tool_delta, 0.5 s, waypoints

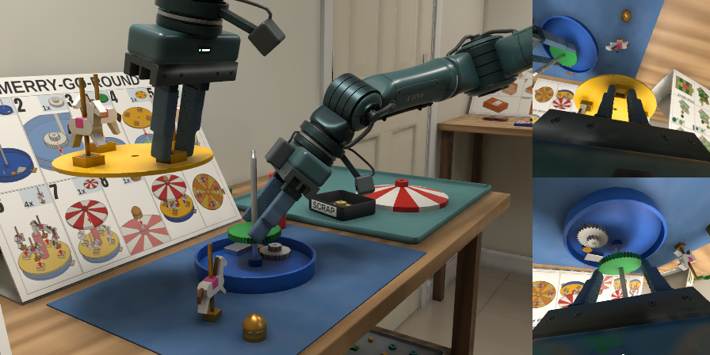R -18 227 731, -63 77 -9, 14 -1 -99, 68. L -99 95 580, -20 97 15, -61 0 -79, 22. Base. Camera 293, 0 22 98, 100 1 0

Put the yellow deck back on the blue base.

R521500526500500500490 L500500500500500500478 B500500500
